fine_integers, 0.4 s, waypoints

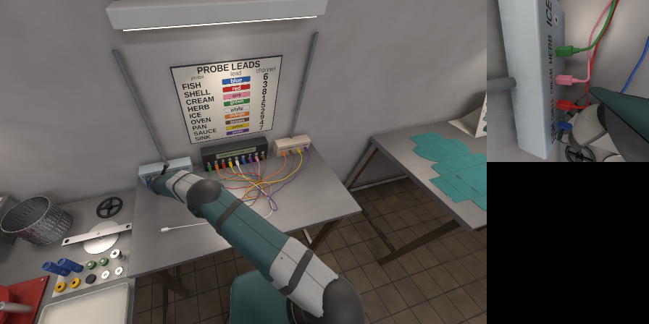R 586 629 893, 50 85 -17, 6 -23 -97, 9, tips 15 30 124, 16 64 125, 6 44 71. Base. Head 0 48. Camera 19 173 1661, 67 -1 -74, -1 -100 0
58602,62936,89323,-17405,3197,-5199,900,1504,2967,12441,1563,6385,12546,627,4350,7051,0,0,0,-86,8391

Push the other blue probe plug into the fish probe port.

57644,61788,89904,-17495,2886,-5256,1307,1513,2685,12452,1544,6625,12518,630,4347,7342,-16,1,4,-86,8373
